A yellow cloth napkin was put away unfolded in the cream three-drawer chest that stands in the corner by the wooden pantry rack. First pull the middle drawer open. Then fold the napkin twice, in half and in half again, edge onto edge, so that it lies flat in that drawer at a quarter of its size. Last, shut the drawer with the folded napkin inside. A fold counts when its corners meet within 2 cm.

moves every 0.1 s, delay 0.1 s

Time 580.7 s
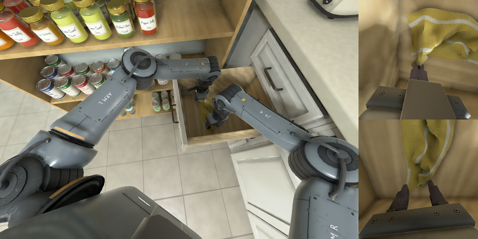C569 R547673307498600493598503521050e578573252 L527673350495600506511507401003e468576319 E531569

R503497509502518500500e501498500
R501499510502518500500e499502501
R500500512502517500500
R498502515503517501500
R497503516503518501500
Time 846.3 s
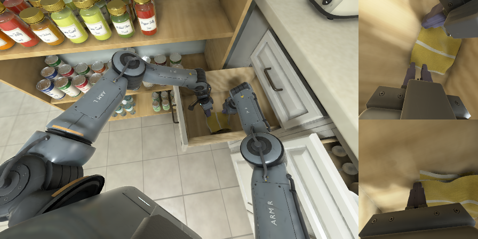C569 R573685334495600508499508400000e557590258 L544679327537589473531461413018e455581324 E531569

L500500500499499499500
hold
hold
hold
L501503499
L502505498
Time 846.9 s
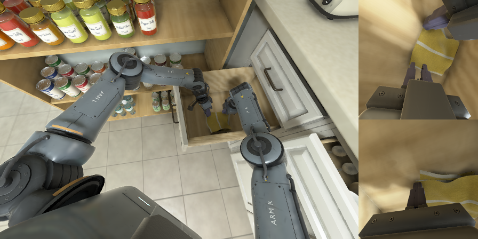C569 R573685334495600508499508400000e557590258 L545679327538589473532460414018e455582324 E531569

L503507497
L504509497
L503509498
L501508499
L501506500
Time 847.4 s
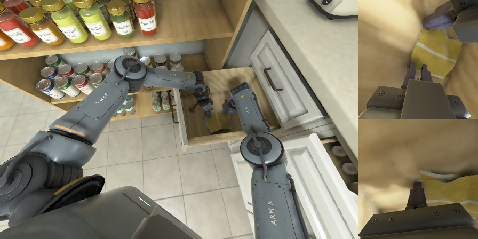C569 R573685334495600508499508400000e557590258 L546683326538589473532460414018e457585322 E531569

L502505500
L504505500
L505505500
L506505500
L505505500
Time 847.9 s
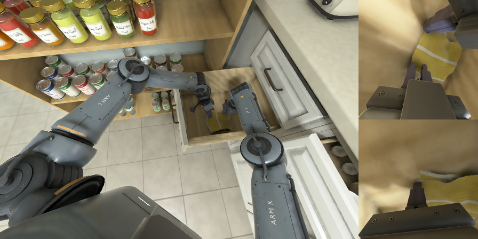C569 R573685334495600508499508400000e557590258 L549683327538589473532460414018e460585321 E531569

L505505500
R499503498 L505505500
L505505500
L505505500
L504505499
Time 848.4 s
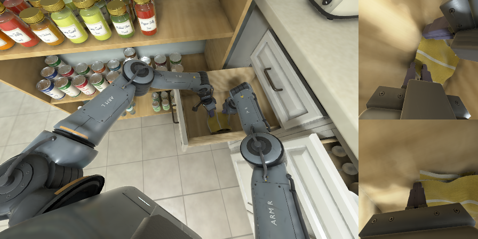C569 R573685334495600508499508400000e557590258 L552683328538589473532460414018e464586319 E531569

L503505499
hold
hold
hold
hold
Le499510498
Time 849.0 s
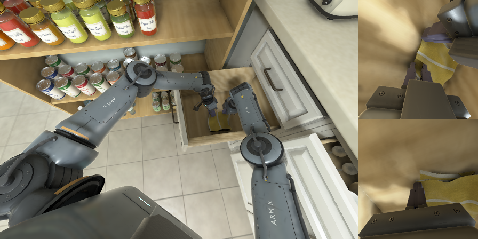C569 R573685334495600508499508400000e557590258 L553683328538589473532460414018e465586319 E531569

Le499515497
Le499515497
Le499516496
Le499515496
L499506498501500501500
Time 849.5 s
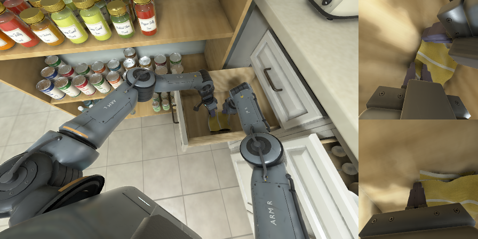C569 R573685334495600508499508400000e557590258 L553683329538589473532460414018e464593317 E531569

L499506498504499502500e500506499
L500506498507498504500
L500507498509498505500
L500507498510497506500
L499506498511497507500
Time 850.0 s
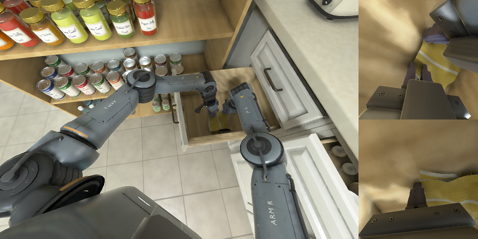C569 R573685334495600508499508400000e557590258 L553684328530595489538477411018e465593317 E531569

L499506498511497507500
L499505498511497506500
L499505499511498506500
L499504499510498507500
R500503498 L499504499509497506500
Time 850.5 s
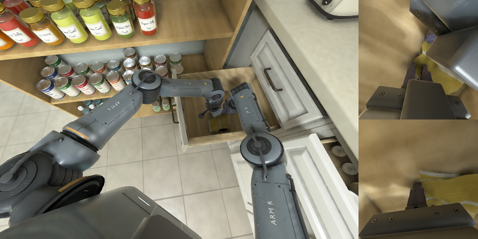C569 R573685334495600508499508400000e557590258 L554685328520598508544498410018e471591314 E531569

R501503498500500499500 L499504498507498504500
R503503498 L499504498504499503500
R505503498499500498500
R506503498
R505502498499500498500 L498505499501500500500
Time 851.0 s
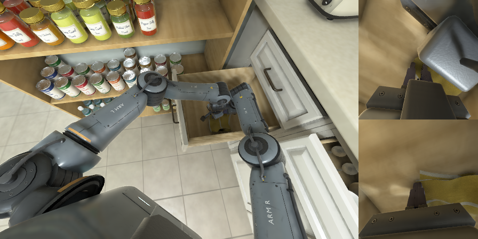C569 R575685334498600507500507400000e555591258 L554685328516598514545506411018e475590312 E531569

R507502498499501497500
R507502498
R506502498500500498500
R505502498e502499500
R503502498499500499500e502498500
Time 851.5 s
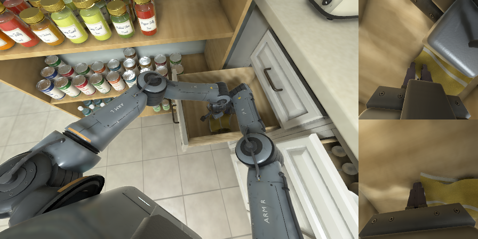C569 R578685334501600507499507400000e555591258 L554685328516598515545506411018e474590313 E531569

hold
R501502498500500499500
hold
hold
hold
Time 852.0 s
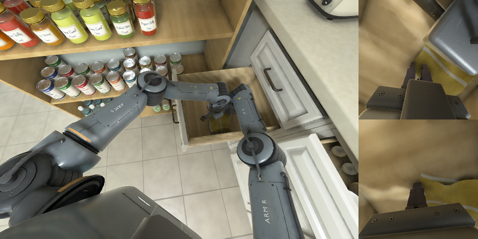C569 R579685334502600506499506400000e555591258 L554685328516598515545506411018e474590313 E531569

R501502498
R503502498
R504502497500500499500
R504502496
R504502496499500498500
R504502497
hold
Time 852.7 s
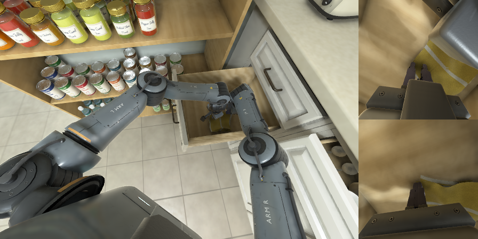C569 R580685333504600506500506400000e556591258 L554685328516598515545506411018e474590313 E531569

hold
hold
L498502498
L498499498499500500500
L498494499498501499500
L499489500497501499500
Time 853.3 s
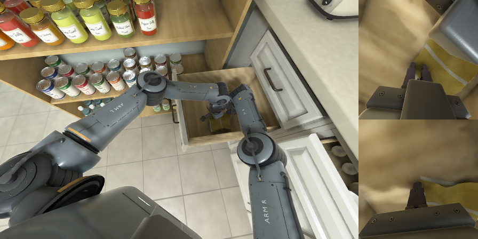C569 R581685333504600506500506400000e556591258 L553684328516598514545505411018e473590314 E531569

L499487500497501499500
R501501499 L498488500497501499500
R501498499e499500501 L494490502497502500500
R500494500e500497501 L491491504498503501500
R500490500e504491501 L489491505499503502500
